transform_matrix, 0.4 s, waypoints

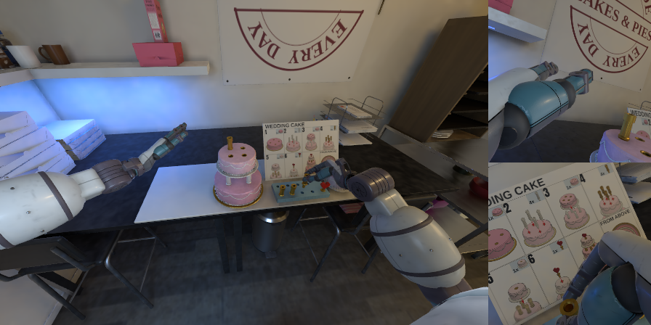R 606 -461 994, 55 48 -68, 65 -76 -1, 8, tips 21 36 153, 25 74 155, 8 55 79. L 773 16 1098, 5 -87 -48, -87 20 -46, 58, tips 88 -109 107, 46 -181 114, 8 -193 122. Base. Head -18 37. Camera 189 -28 1473, 75 -25 -61, -32 -95 0
right matrix: 0.521 0.650 0.553 0.606 0.439 -0.760 0.479 -0.461 0.732 -0.006 -0.682 0.994; gripper: 0.008; thumb: 0.021 0.036 0.153; index: 0.025 0.074 0.155; middle: 0.008 0.055 0.079
left matrix: -0.496 -0.867 0.053 0.773 -0.443 0.200 -0.874 0.016 0.747 -0.457 -0.483 1.098; gripper: 0.058; thumb: 0.088 -0.109 0.107; index: 0.046 -0.181 0.114; middle: 0.008 -0.193 0.122
base: 0.000 0.000 0.000
head: -0.321 0.652

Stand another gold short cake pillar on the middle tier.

right matrix: 0.522 0.651 0.551 0.658 0.441 -0.759 0.479 -0.366 0.730 -0.007 -0.683 1.119; gripper: 0.000; thumb: 0.023 0.050 0.150; index: 0.026 0.060 0.151
left matrix: -0.496 -0.867 0.053 0.773 -0.443 0.200 -0.874 0.017 0.747 -0.457 -0.483 1.098; thumb: 0.089 -0.108 0.106; middle: 0.008 -0.194 0.121
head: -0.320 0.652
